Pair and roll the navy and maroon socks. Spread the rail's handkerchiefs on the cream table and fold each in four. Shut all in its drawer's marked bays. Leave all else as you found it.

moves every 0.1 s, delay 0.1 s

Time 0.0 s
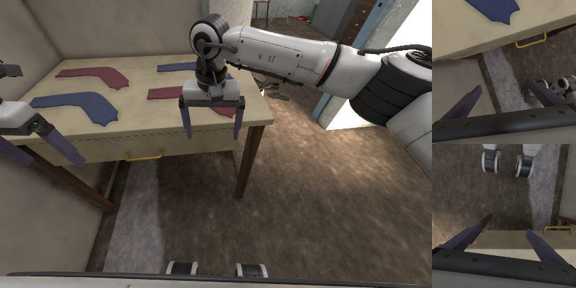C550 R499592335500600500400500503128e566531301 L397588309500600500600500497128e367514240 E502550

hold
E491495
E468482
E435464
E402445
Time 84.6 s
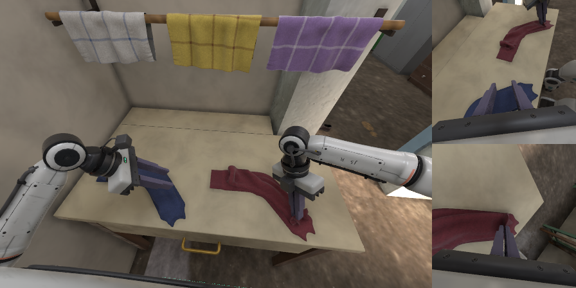C549 R566633291523590463547456424004e610558273 L463616315553582523540500408043e393595242 E506549

R499488502510500506500
R500492502511500507517
R501496498511500508500
R503498494511500508506
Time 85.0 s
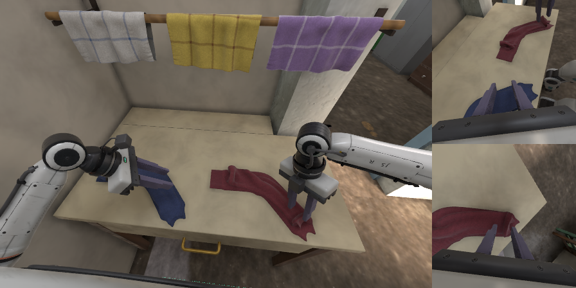C549 R565628292515596477550472418040e618554267 L464616315553582523540500408043e393595242 E506549

R506499491511500507500
R507499489511500506504
R507499488509500506500
R506500490507500505500
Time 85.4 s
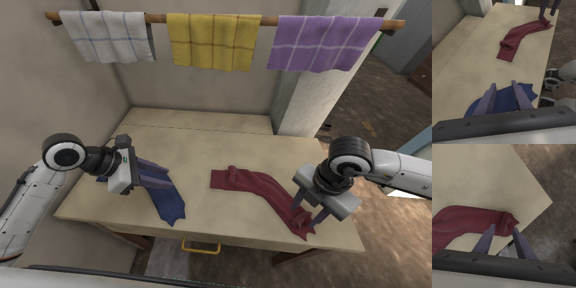C549 R567627289504600494553493415050e628551253 L463616315553582523540500408043e393595242 E506549

R503500494
R501500498
hold
hold
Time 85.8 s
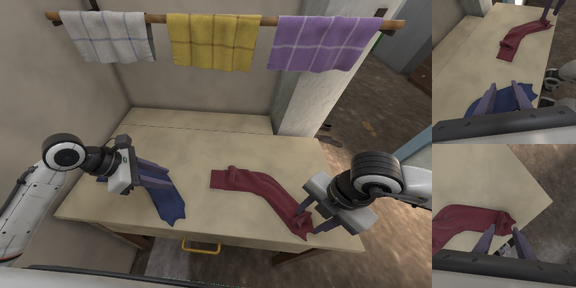C549 R569627286500600501553501415050e632549245 L463616315553582523540500408043e393595242 E506549

R500504500500500501500
R499509501501500501497
R499512501
R499512502501501501500
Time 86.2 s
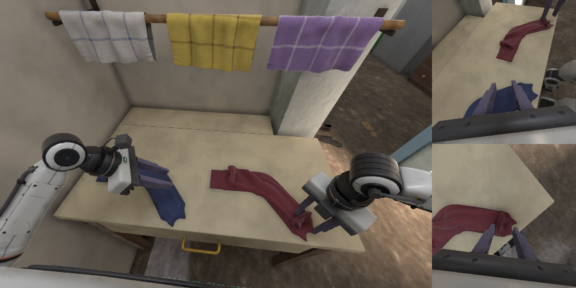C549 R569629286499600501553501415050e632550245 L463616315553582523540500408043e393595242 E506549

R499511502
R500509501501500501500
R499505500
R500502500501500500500
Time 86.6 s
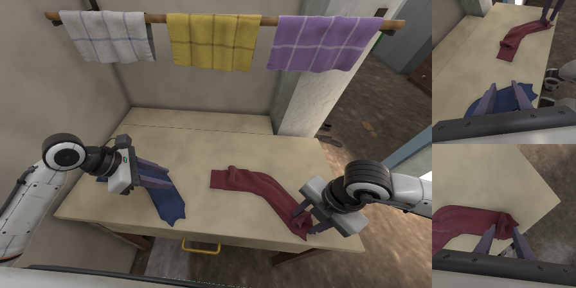C549 R568634287498600502552503415047e632552244 L463616315553582523540500408043e393595242 E506549

hold
hold
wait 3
R500502500
R500503500
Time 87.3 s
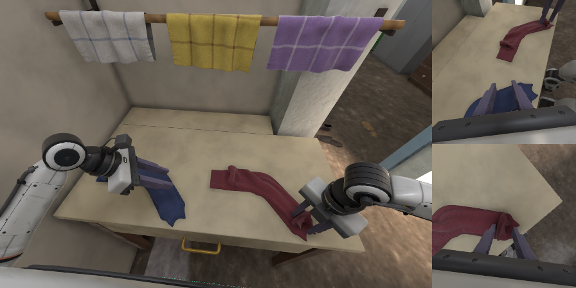C549 R568634287498600503552504415047e632552244 L463616315553582523540500408043e393595242 E506549

R500504500
R500504500
R500503500
R500503501
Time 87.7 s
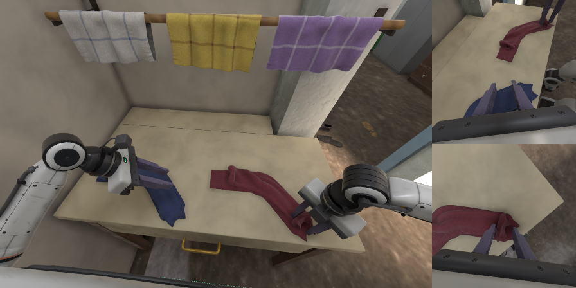C549 R568636286498600503552504415047e632553244 L463616315553582523540500408043e393595242 E506549

R500503501
R500503500
R500503500
R500504500
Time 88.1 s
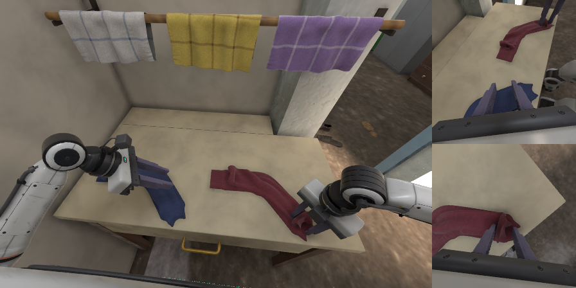C549 R568637287498600503552504415047e631553244 L463616315553582523540500408043e393595242 E506549

R500504500
R500500500
hold
hold
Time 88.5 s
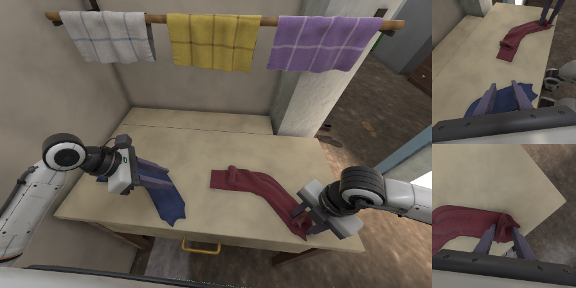C549 R568637287498600503552504415047e631553244 L464616315553582523540500408043e394595242 E506549

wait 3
R500502500
R500502500500500500493
R499502500
R499502501500500500487
R499502502
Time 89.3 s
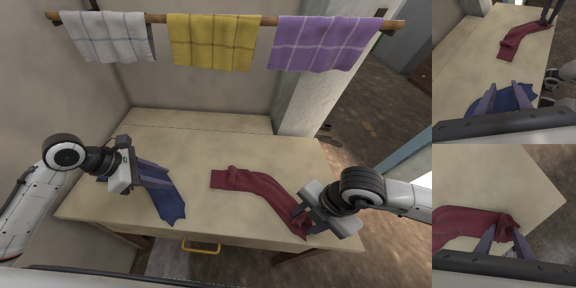C549 R568637287498600503552504415047e631553244 L463616315553582523540500408043e393595242 E506549

R499502502499500500488
R499502502
R499502502499500500490
R499502502500500500490
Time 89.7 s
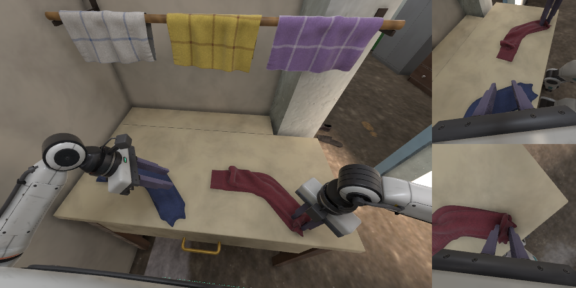C549 R568637288497600503552504415018e631554245 L464616315553582523540500408043e394595242 E506549

R499503502500500499494
R499503502
R499502502499500500495
R499503503
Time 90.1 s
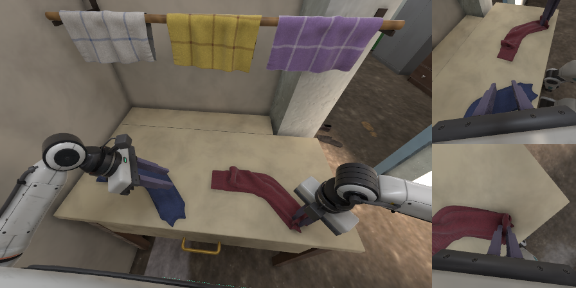C549 R567637289498600503552504415012e630554247 L464616315553582523540500408043e394595242 E506549

R499503502
R498503503
R498503503
hold
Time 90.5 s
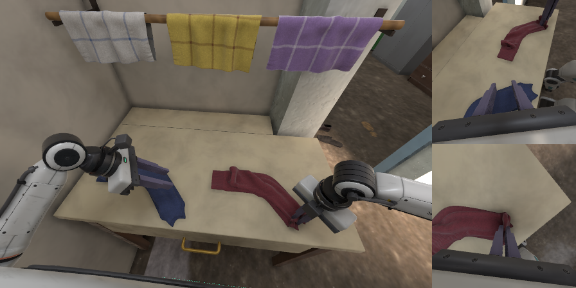C549 R566637290498600503552503415006e630555248 L464616315553582523540500408043e394595242 E506549

hold
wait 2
R500499501498500499500
R500494501496500498500
R499491502495500497500
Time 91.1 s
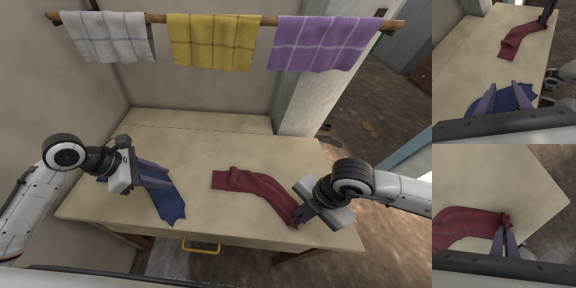C549 R566636290499600501552501415006e629555249 L463616315553582523540500408043e393595242 E506549

R498489502494500496500
R498490504493500495500
R497491505492500494500
R495492508490500494500
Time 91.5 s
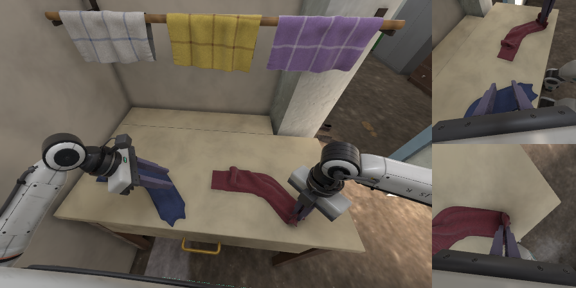C549 R566632291505599491552489415006e626555256 L463616315553582523540500408043e393595242 E506549

R494493510489500493500
R493495511490500493500
R493497511490500493500
R493500511491500494500
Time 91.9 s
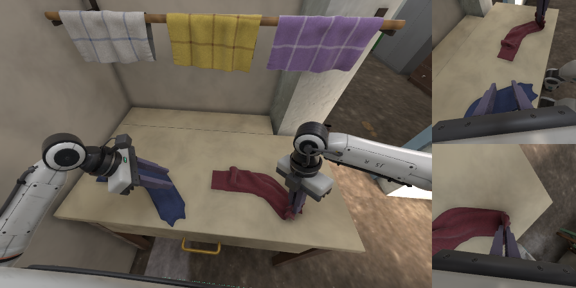C549 R563629296515596475550471418006e616556269 L463616315553582523540500408043e393595242 E506549

R493503511491499495500e474496524
R494505510492499495500e474492523
R494505509493500495500e475493520
R495506507494500496500e478497515
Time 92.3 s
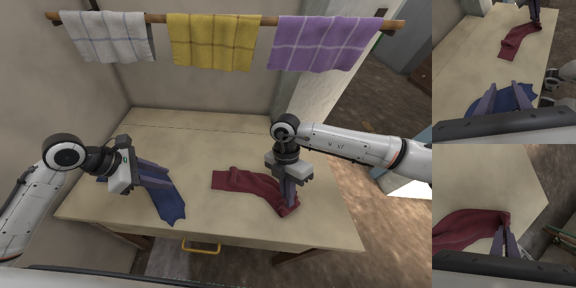C549 R560631300523590462547456424006e604555279 L463616315553582523540500408043e393595242 E506549

R496507507495500497500e480499512
R497508505497500498500e485501508
R498507504498500498500
R499504502
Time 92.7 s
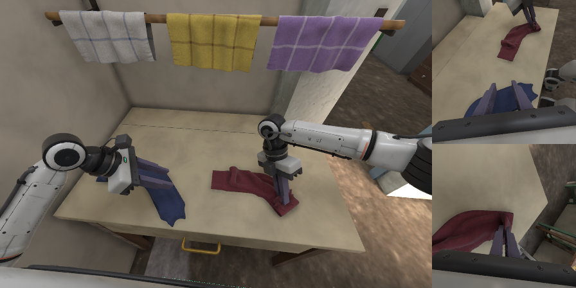C549 R558634303527586456545448427006e595554285 L463616315553582523540500408043e393595242 E506549

hold
R500501500500500500500
hold
R500500500
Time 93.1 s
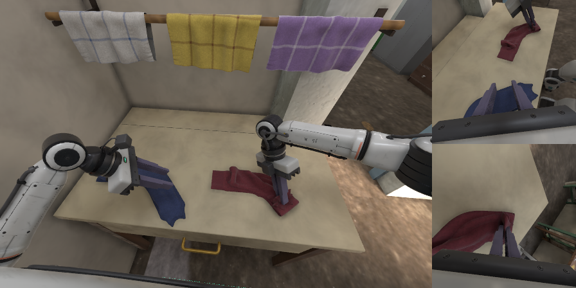C549 R558634303528585455545447428006e593555286 L463616315553582523540500408043e393595242 E506549

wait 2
R500500500500500500505
R500499500500500500509e499496502
R500498500e500494502
R500498501500500500516
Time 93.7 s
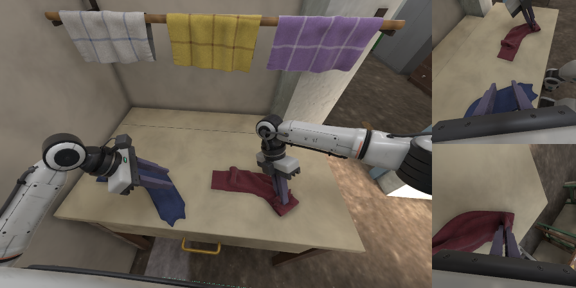C549 R558634303528585455545447428010e593554286 L463616315553582523540500408043e393595242 E506549

R500498500
hold
hold
hold
R499496503
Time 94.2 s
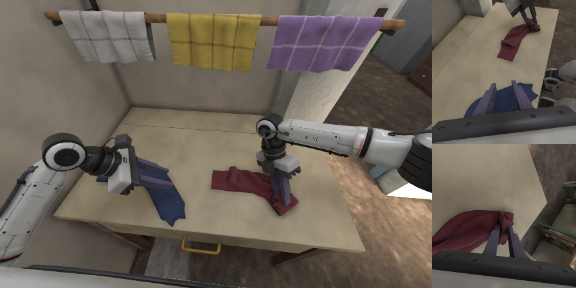C549 R558633303528585455545447428022e593553286 L463616315553582523540500408043e393595242 E506549

R497492505501500501503
R496489506502500502503
R497489506503500502500e502489502
R497489505503500502500e504486501
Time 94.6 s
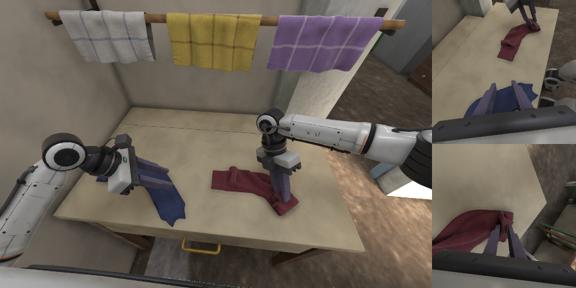C549 R557630305526586457545449427022e593552287 L463616315553582523540500408043e393595242 E506549

R497491503503500502507e507491498
R498494503507500504500
R499497503511500507503
R500498502514501509500
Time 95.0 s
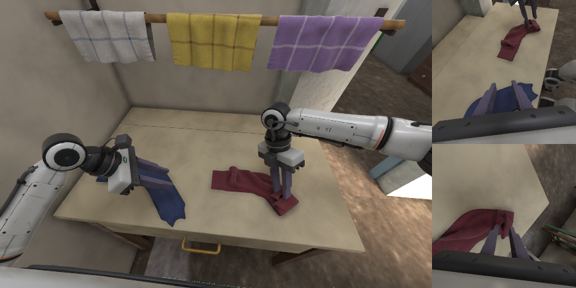C549 R556626307522591465548459423032e597547286 L464616315553582523540500408043e394595242 E506549

R500498501516501510503
R501498499516500510500
R503499497515500510503
R504499495515500510500
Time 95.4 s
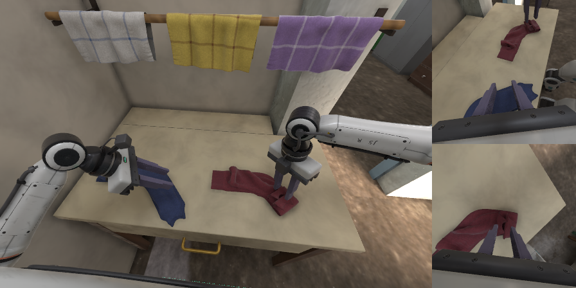C549 R556625307507599488552486416038e611545276 L463616315553582523540500408043e393595242 E506549

R504499493515500509503
R505499492514500509500
R506499491513500508500
R507498491512500508500
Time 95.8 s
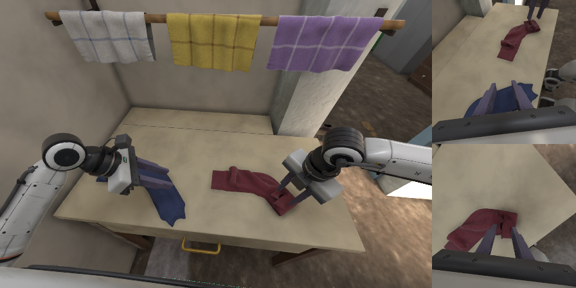C549 R558625304494599511552513415041e625545261 L464616315553582523540500408043e393595242 E506549

R507499490511500507504
R506499490509500506500
R505499491507500505500
R503500495504500503500
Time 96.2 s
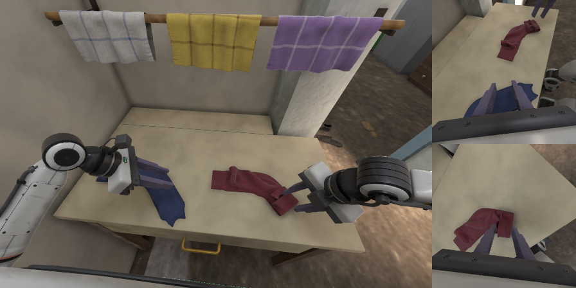C549 R561624300484595527549531419045e633544244 L463616315553582523540500408043e393595242 E506549

hold
hold
R501500500
R501500500500500500495
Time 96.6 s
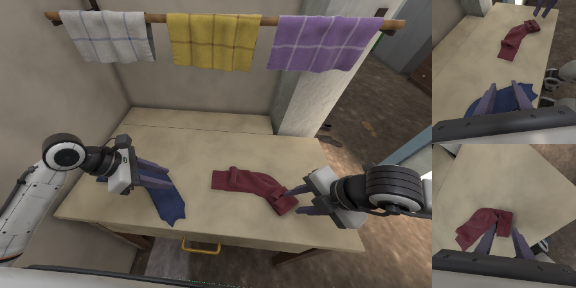C549 R562624299482594529549534420045e635544239 L463616315553582523540500408043e393595242 E506549

R501504500499500499500
R500509499498500498488
R500512499497500498500
R501513500497499498494
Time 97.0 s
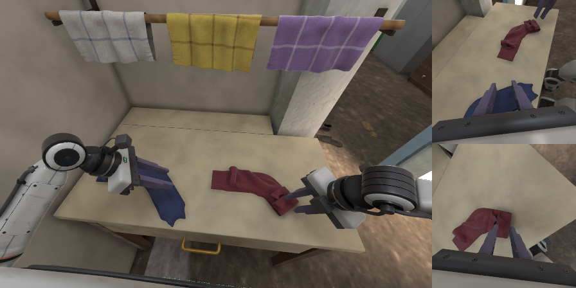C549 R562627298484595527549531419033e634545240 L463616315553582523540500408043e393595242 E506549

R501513501497499498500
R500513501497500498500
R499511501
R499509503
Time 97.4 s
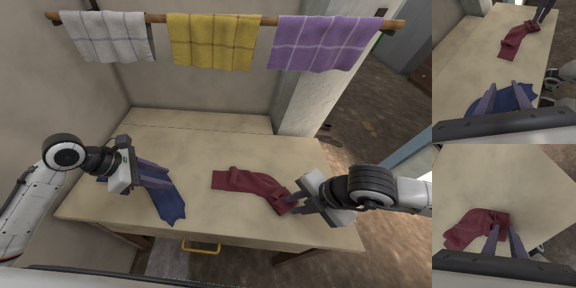C549 R562633299486597522551526418027e633547244 L463616315553582523540500408043e393595242 E506549

R499505502
hold
hold
hold
hold
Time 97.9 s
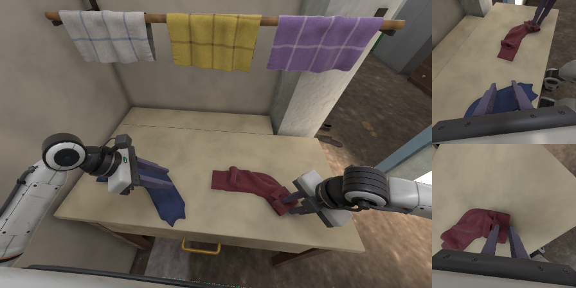C549 R562634299486596522551526418027e632548246 L463616315553582523540500408043e393595242 E506549

hold
R500501500
R500503500
R500504500
R500503500
R500503500
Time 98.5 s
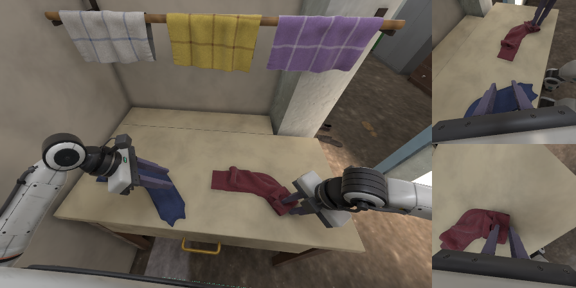C549 R562635299486596522551526418027e632549246 L463616315553582523540500408043e393595242 E506549

R500504500e498498504
R500504500e498498504
R500503501e499500502
R500500500
